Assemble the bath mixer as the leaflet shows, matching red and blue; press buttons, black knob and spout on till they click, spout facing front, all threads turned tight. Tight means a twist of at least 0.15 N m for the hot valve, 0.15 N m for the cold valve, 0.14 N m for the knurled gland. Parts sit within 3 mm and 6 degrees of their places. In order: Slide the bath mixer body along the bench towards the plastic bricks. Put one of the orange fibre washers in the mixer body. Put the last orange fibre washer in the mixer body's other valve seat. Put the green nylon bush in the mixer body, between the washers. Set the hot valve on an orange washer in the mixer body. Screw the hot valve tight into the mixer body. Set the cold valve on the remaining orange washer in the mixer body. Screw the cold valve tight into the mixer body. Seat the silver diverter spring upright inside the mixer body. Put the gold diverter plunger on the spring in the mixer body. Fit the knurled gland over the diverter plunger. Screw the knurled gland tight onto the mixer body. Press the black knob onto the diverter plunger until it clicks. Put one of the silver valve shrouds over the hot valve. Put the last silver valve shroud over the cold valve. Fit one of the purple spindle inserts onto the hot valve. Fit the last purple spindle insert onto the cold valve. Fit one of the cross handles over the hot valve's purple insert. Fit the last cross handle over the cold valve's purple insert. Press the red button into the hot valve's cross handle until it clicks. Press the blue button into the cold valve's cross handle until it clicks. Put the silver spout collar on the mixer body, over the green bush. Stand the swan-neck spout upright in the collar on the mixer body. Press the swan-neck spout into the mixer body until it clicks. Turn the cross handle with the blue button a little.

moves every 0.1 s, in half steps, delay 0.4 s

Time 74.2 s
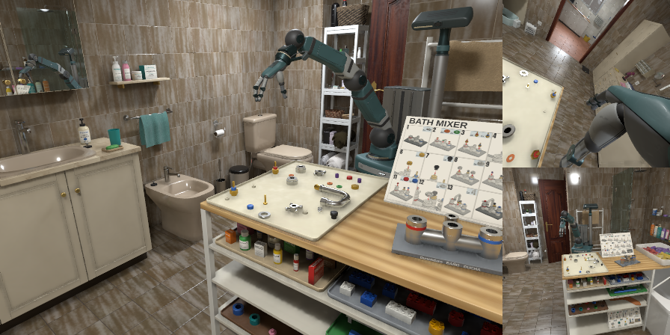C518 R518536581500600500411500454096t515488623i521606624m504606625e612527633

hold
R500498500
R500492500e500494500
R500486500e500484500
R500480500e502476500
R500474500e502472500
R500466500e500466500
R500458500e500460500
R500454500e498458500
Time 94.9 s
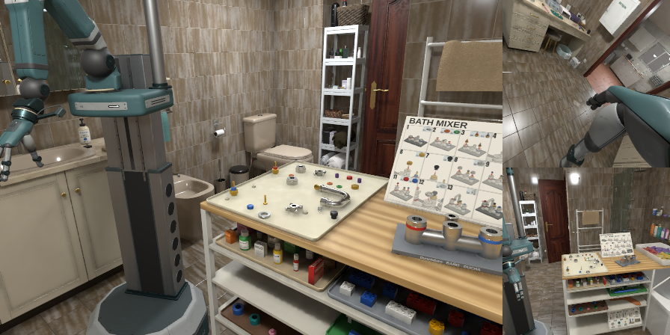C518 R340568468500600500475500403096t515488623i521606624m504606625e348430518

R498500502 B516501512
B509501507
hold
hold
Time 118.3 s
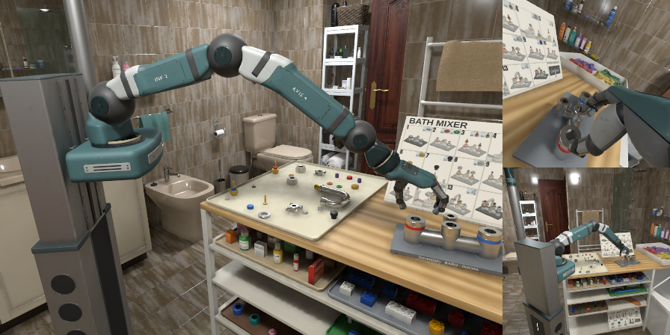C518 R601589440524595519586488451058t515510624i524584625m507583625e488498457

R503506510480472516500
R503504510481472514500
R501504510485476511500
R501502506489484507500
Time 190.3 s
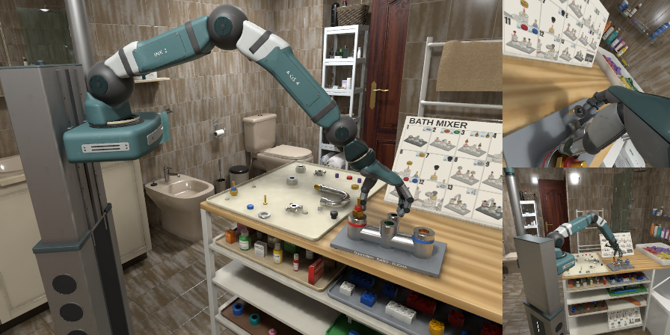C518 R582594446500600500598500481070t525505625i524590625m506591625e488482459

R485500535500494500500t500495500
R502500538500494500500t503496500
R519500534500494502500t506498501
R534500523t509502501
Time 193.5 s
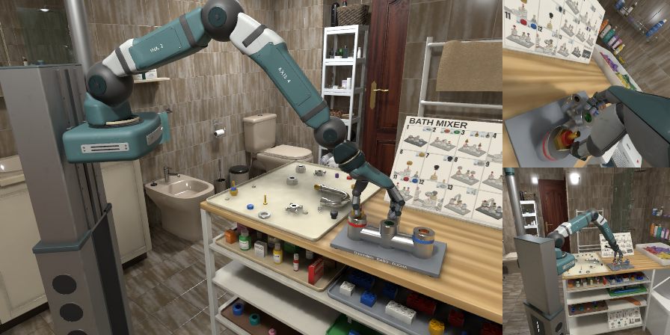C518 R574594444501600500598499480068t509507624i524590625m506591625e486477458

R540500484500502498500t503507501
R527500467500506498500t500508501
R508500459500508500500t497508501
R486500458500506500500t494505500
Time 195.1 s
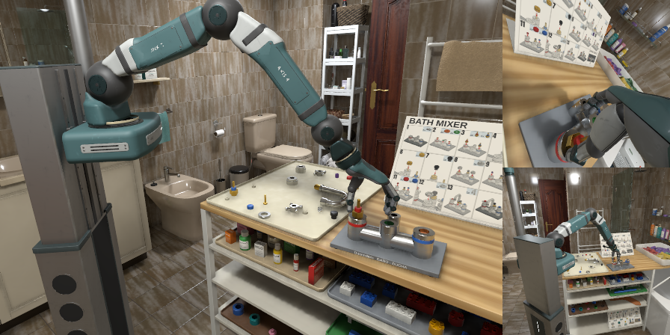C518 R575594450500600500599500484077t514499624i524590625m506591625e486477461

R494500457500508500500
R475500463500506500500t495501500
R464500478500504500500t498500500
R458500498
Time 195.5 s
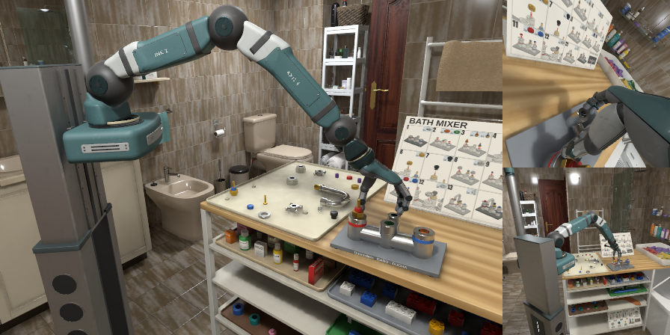C518 R583594449500600500599500484074t519501625i524590625m506591625e489483461

R460498516500498498500t500498499
R466500535500496500500t501498500
R476502536500494500500t504495500
R490500521
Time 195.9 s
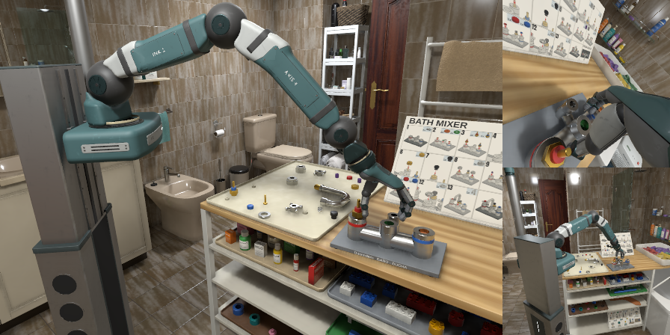C518 R579594442500600500598500480070t515505625i524590625m506591625e487481457

hold
hold
R494502503494492501500t500505500i500494500m500495500
R487502507488482503500
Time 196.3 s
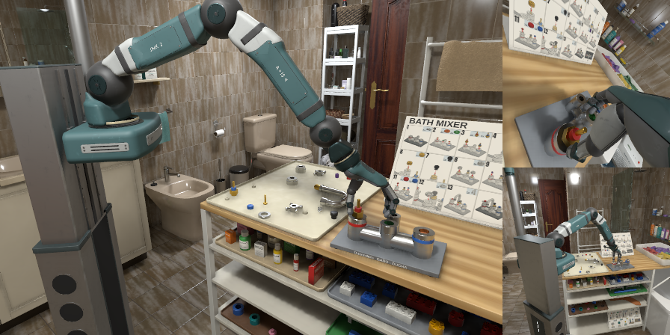C518 R572594447500600500598500482073t514502624i524590625m506591625e485476459

R485502507484476502500t500505500i500494500m500495500
R485502507484476502500t499505500i500495500m500495500
R483502506484478500500t499505500i500495500m500495500
R483502506486480501500t500505500i500495500m500495500
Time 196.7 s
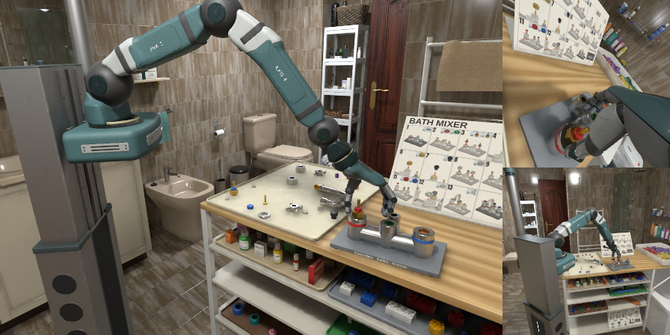C518 R572594448500600498599499484072t516503624i524589625m506590625e485475460

R489502505486482499500t500504500i500495500m500495500
R496502504488484499500t500504500i500495500m500495500
R500502504488486499500t500504500i500495500m500495500
R500500502490486499500t500504500i500495500m500495500
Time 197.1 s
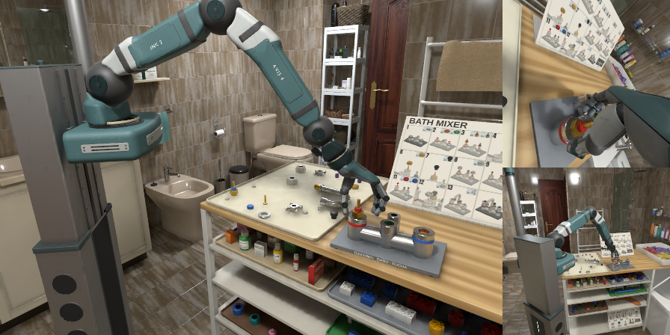C518 R568595449500599487600500501058t515509624i524582625m506583625e485473461

R498500502492490499500t500504500i500495500m500495500
R498500502494492499500t500504500i500495500m500495500
R500500500496494500500t500504500i500495500m500495500
Rt500505500i500495500m500495500
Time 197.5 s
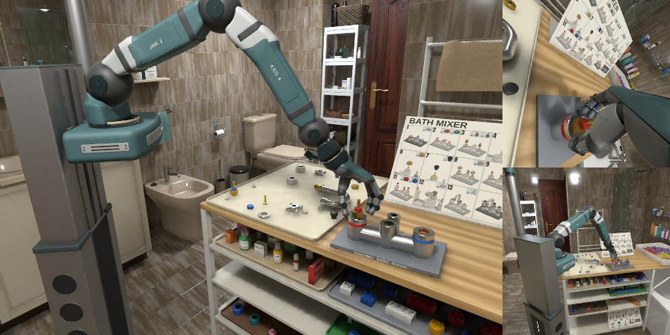C518 R567595449503597478599500513047t515514624i524575625m506577625e484473462

R500500500498498500500t500505500i500495500m500495500
Rt500505500i500495500m500495500
Rt500505500i500495500m500495500
Rt500505500i500501500m500495500
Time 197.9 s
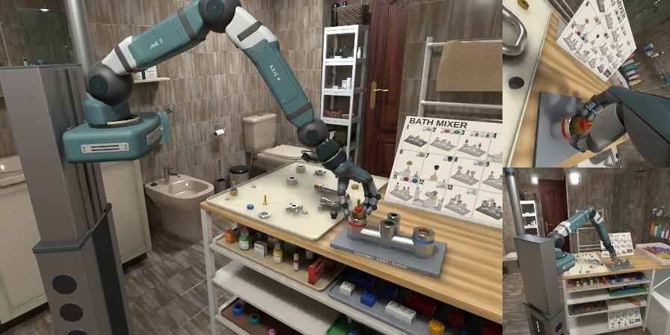C518 R567595449505596473598500520036t515518624i524569625m506571625e484473462

Rt500501500i500501500m500495500
R500502500502502500500t500507499i499495499m500497499
R500500498508510501500t502523493i498487496m500490495
R500500496514518501500t502526491i498485495m500489494
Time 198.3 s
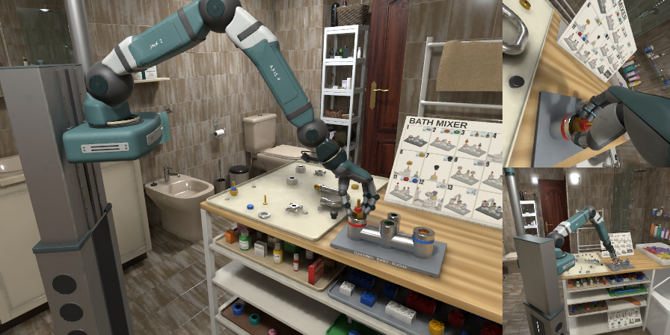C518 R567595449506596472598500521026t515524625i524565626m506565625e484473462

R500500496518522502500t504529490i498484495m499488494
R502500496518524502500t505532488i498485495m499485493
R500498496518524502500t507535485i497484494m499483492
R501498494516524502500t508539482i497483493m499482491
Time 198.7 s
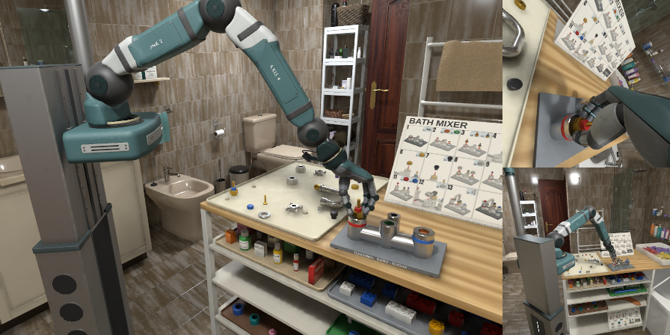C518 R567595449504597476599500516022t514526624i524564625m506562625e484473462

R501500494516524500500t509541480i497482492m499481490
R500500496516524498500
R500500496516524498500t510540481
R500500496516524498500
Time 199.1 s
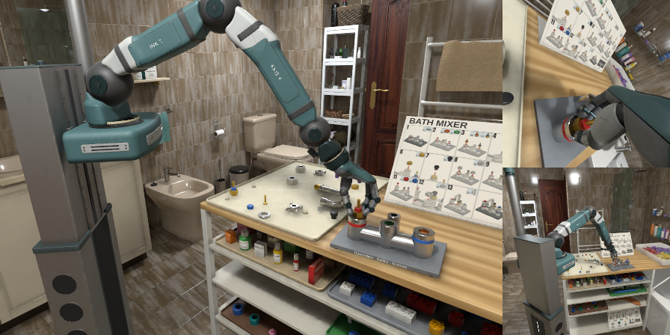C518 R567595449500599488600500499019t512527624i524561625m506562625e484473461

R500500496516524498500
R500500496516524498500
R500500496519526496500t513540481m498479490
R498500496517526494500
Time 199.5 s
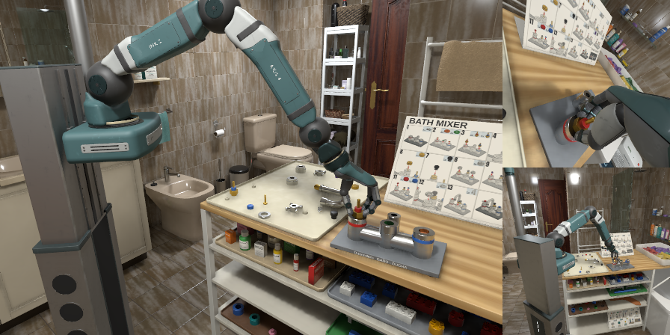C518 R567595449500600500598500483018t511528624i526561625m507563624e484473460

R498500496517524494500
R498500498517524494500t513539480i494483492m494478489
R498500498517524492500
R498500498517522492500
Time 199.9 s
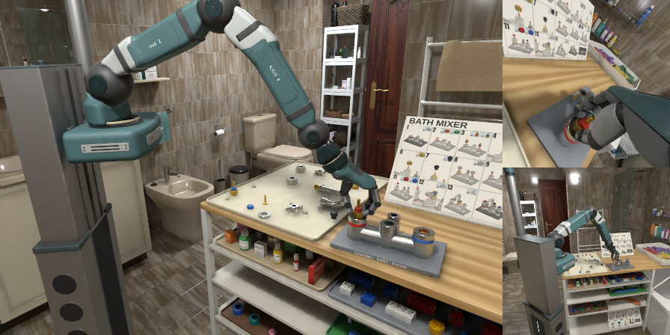C518 R567595449504599511594500466018t511528624i526560624m510564624e484473459

R498500498511514495500t514539480m494477489
hold
hold
R496500496502502500500t510538481m504482492
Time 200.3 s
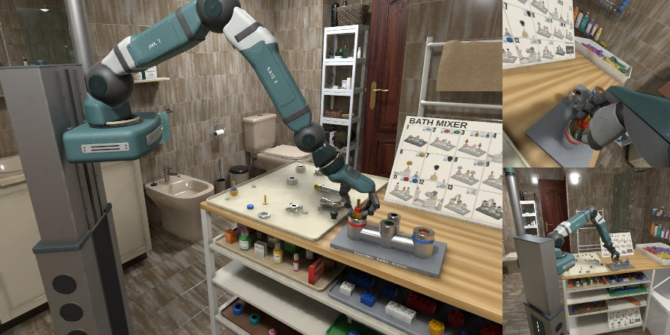C518 R567595449512597521587500451018t512529623i525560625m511564624e484473459

Rt509538481m505484493
hold
Rt504529489i498486495m500486494
Rt501511497i499495498m500495498
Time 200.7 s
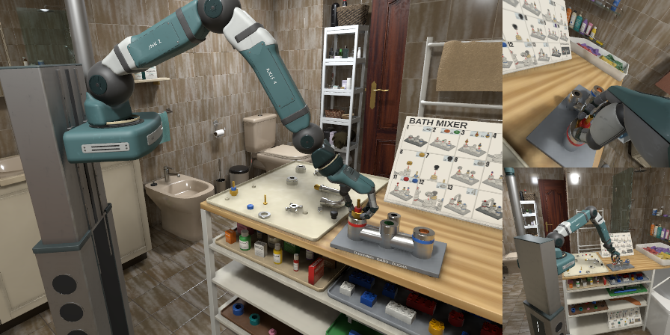C518 R567595449514596523585500448016t517529623i523560624m500561623e484473459

Rt500499500i499501500m500501500
Rt500497500i499503500m499503500
Rt500495500i499505500m499505501
Rt498492500i500510500m500510501
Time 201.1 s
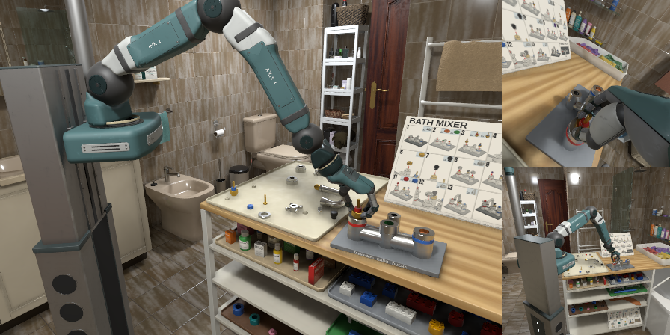C518 R567595449515596523585500448017t519529623i524561625m505562624e484473459

Ri500511500m501512501
Rt497496500i500507500m502511501
Rt498500500i500502500m502502500
Ri500499500m501498500
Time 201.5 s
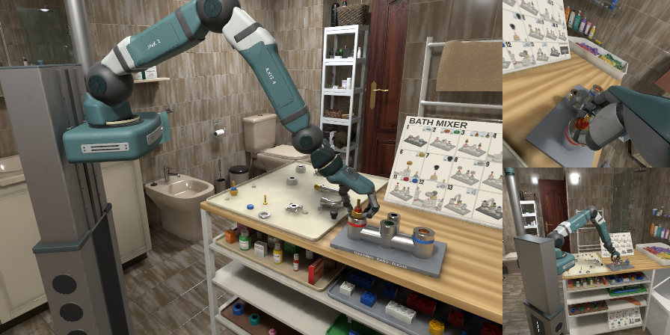C518 R567595449515596524585500447026t518525624i524566625m504566624e484473458

hold
Rm500498500
hold
R500494500t500504500i500496500m500496500
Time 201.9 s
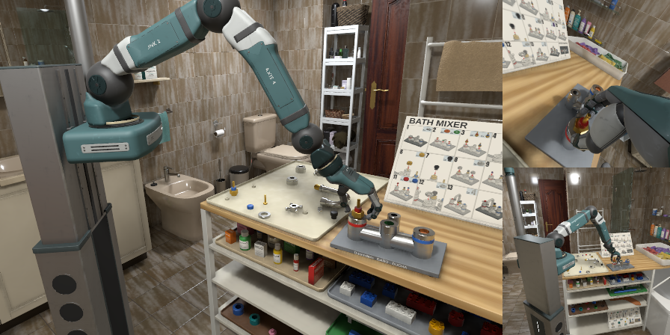C518 R567595449515596524585500447040t516520624i524574625m506576625e484473458

R500472502
R495448506500498500500m500496500
R480426518498494500500i500499500m500499500
R464418535496490502500t501511498i500495499m500495499
R447430553496486502500t500502500i500499500m500499500
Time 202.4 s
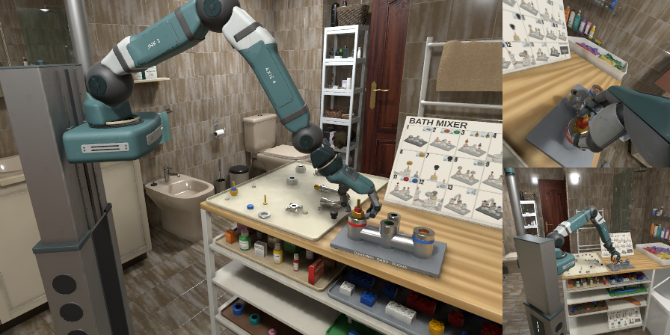C518 R567594449515596524585500447034t515522624i524571625m506572625e484472458

R431450566494482503500t501511498i499495499m500494499
R424472575494478503500t499495501i500502501m500502501
R422484579492476503500
R420496580492474503500
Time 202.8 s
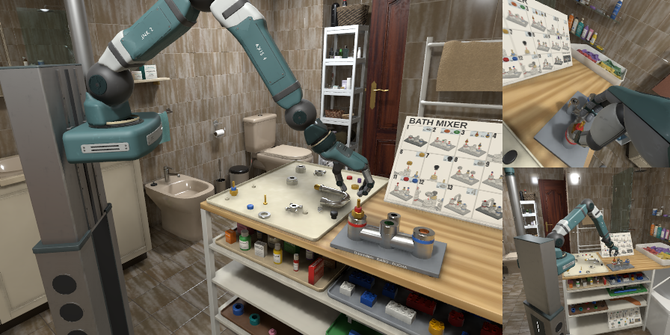C518 R562579453513596523587499451023t516529623i524567625m506568624e477461461

R419502582494474503500
R419506582494474503500
R419510582494472503500
R419514582492470503500
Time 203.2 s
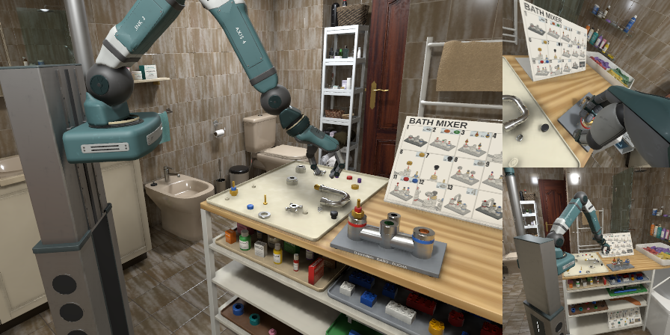C518 R546573468509598519594498466026t515527624i523568625m506568625e468449468

R419518582494470501500
R421520583494468501500
R421524583494466501500
R422528581494466501500
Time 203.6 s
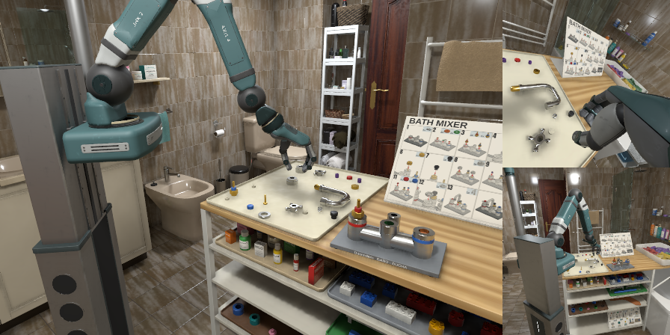C518 R529575484504599515599498484028t515525624i524569625m506569625e462444475

R422532581494466501500
R422532581494464499500
R422534579494462499500
R424536579494462499500
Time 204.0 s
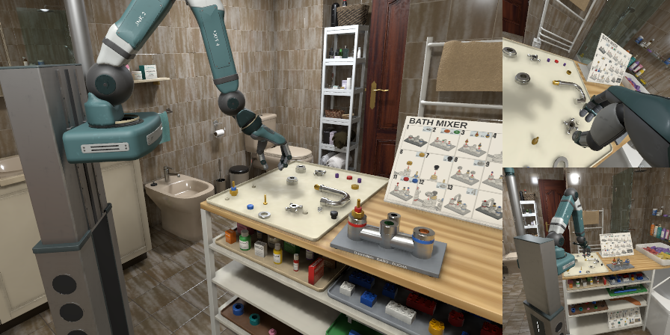C518 R513579500501600510600498508028t515525624i524569625m506569625e460443483

R424536577494462499500
R426534573496464500500
R433534566496466500500
R453534548498476500500
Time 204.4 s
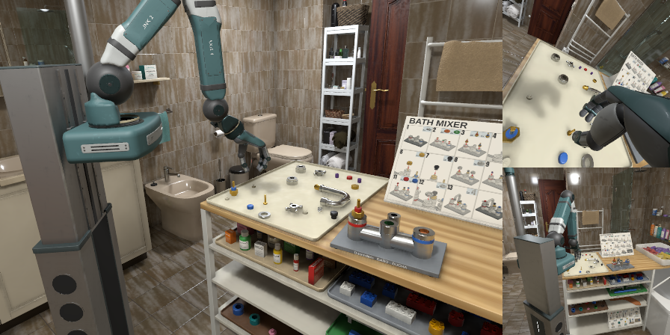C518 R497586515499600504594499533028t515525624i524569625m506569625e460446493

R473530529500486500500
R489520513500494500500
hold
hold
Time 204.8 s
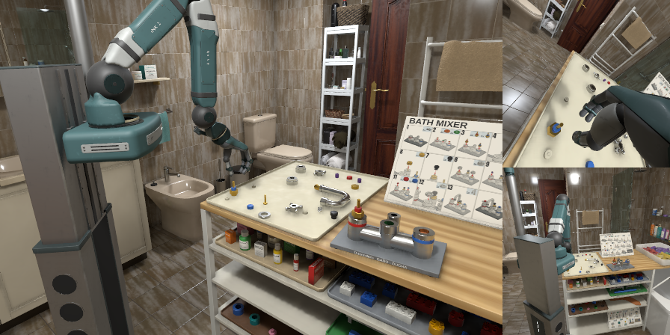C518 R484593528500600500583500555028t515525624i524569625m506569625e460451506

hold
hold
hold
R495514506500498500500
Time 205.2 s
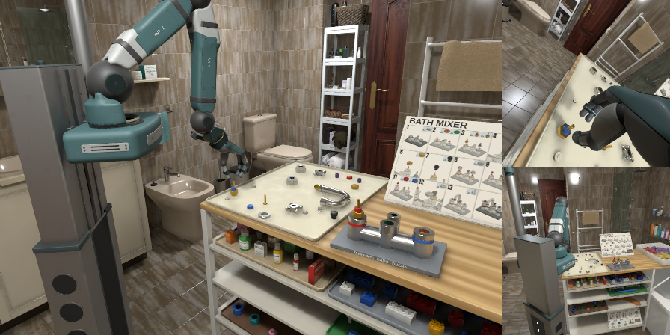C518 R482596530500600500581500559028t515525624i524569625m506569625e462456511

R493526509
R495532508500498500500
R498530504
R498528500
R500526500
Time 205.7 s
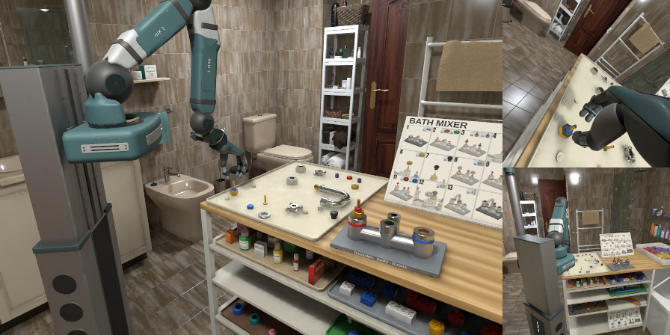C518 R481598531500600500581500559028t515525624i524569625m506569625e462457512

R500526500
R500526500
hold
hold
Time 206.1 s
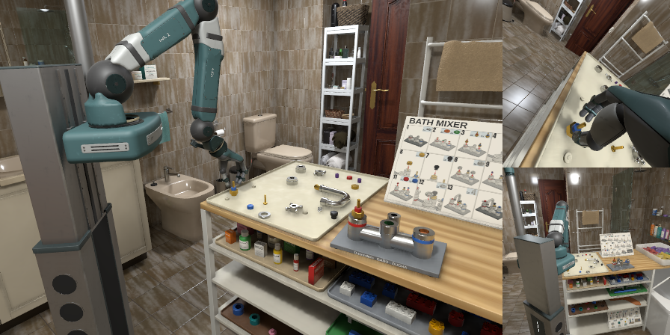C518 R480604531500600500580500560028t515525624i524569625m506569625e466463516

R500500498
hold
hold
hold
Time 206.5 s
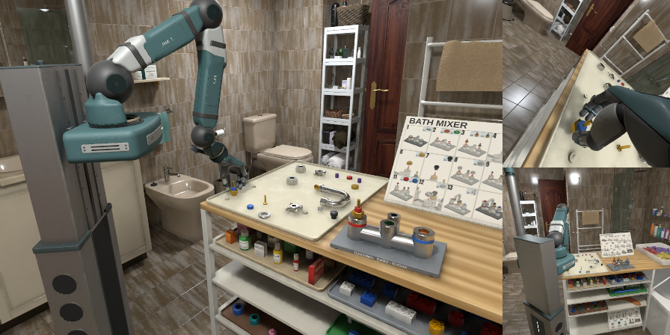C518 R481608532500600500580500560028t515525624i524569625m506569625e468468518

Rt500504500i500495500m500495500
hold
Ri500495500m500495500
Rt500503500i500495500m500495500
Rt500503501i500495500m500495500
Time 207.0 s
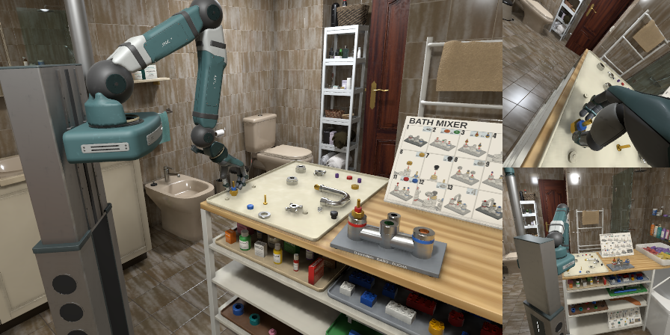C518 R481609531500600500580500560028t515525624i524569625m506569625e468468518

Ri500494500m501500500
Rt500499500i500494500m500501500
Rt500503499i500498499m500497499
Rt500508497i499497498m500494498
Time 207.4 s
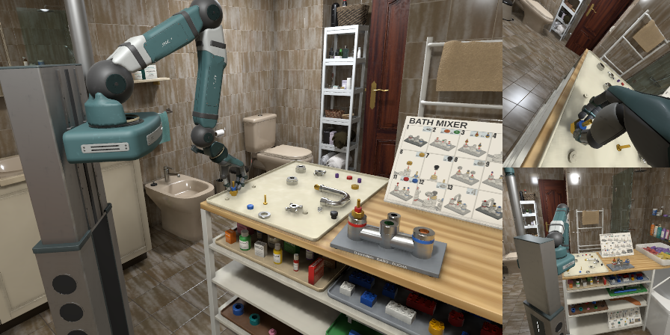C518 R481609531500600500580500560018t515529624i524562626m506563626e468468518

Rt501510497i499497498m500494498
Rt501511497i499497499m500494498
Ri499496499m499493497
Rt500511497m499492497
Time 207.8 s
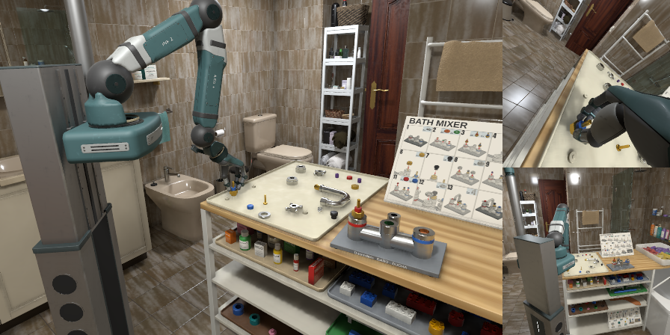C518 R481608531500600500580500560015t515530625i524558626m506562625e468468518

Rt501512497m499491497
hold
R503490494500502500500
R510470485500506500500
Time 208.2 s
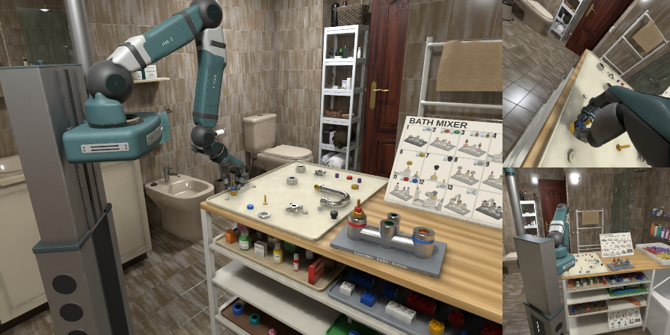C518 R481608531500600500580500560013t515531624i523558625m506562626e468468518

R526460464500514500500t500509497m500492496
R545466434500524500500t499507498m500493496
R559476413500532500500t499509498m500492496
R564482406500534500500t500511497
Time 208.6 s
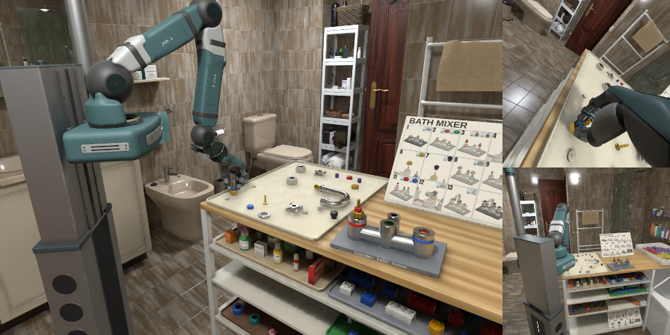C518 R481607531500600500581500559012t516532624i523558625m506562626e468467517

R566484404500534500500t500512496m500491496
R566484402498534500500
R566484400498532500500
R566484400498532500500t500512497
